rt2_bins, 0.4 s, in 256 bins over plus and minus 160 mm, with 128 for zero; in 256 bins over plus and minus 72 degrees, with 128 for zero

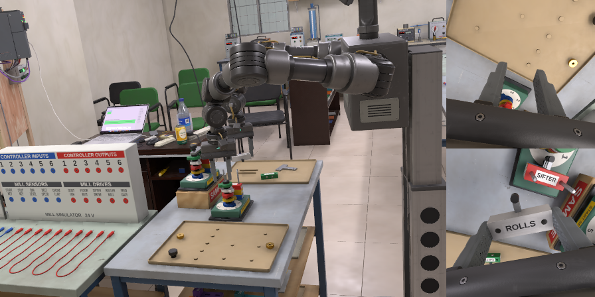R 537 -69 199, -1 0 -100, 93 37 0, 75. L 550 250 227, 0 0 -100, 99 16 0, 36. Base. Camera 230 1700 746, 20 -94 -27, -98 -17 -12

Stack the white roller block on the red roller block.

0 152 165 121 128 128 89 120 128 128 128 128 128 128 171 128 128 128
